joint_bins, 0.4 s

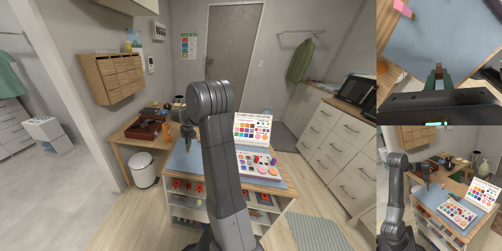R joints -57 38 75 0 67 78, 409 419 113, 0 0 -100, -36 -93 0, 17. Torso joints 335. Base. Camera -96 55 639, 69 50 -52, 58 -81 0

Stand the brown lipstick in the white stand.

161 109 147 127 127 126 0 128 128 128 128
